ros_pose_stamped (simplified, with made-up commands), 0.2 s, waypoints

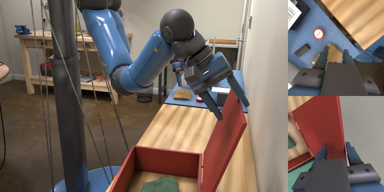R 498 -692 308, 59 -10 -80, 79 -14 60, 56. L 484 150 102, 17 -21 -96, -93 -36 -9, 43. Base. Camera 321 -1274 544, -4 94 -34, 100 4 0
right_pose: {position: {x: 0.4982, y: -0.6919, z: 0.3077}, orientation: {x: 0.728, y: 0.609, z: 0.203, w: 0.241}}
right_gripper: {position: 0.0558}
left_pose: {position: {x: 0.4845, y: 0.1498, z: 0.1023}, orientation: {x: 0.815, y: -0.563, z: 0.132, w: 0.036}}
left_gripper: {position: 0.0434}
base: {forward: 0.0000, left: 0.0000, turn_left: 0.000}

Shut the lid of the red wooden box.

right_pose: {position: {x: 0.4716, y: -0.6870, z: 0.3088}, orientation: {x: 0.719, y: 0.603, z: 0.220, w: 0.265}}
right_gripper: {position: 0.0418}
left_pose: {position: {x: 0.4841, y: 0.1501, z: 0.1024}, orientation: {x: 0.815, y: -0.563, z: 0.132, w: 0.036}}
base: {forward: 0.0001, left: 0.0001, turn_left: 0.000}
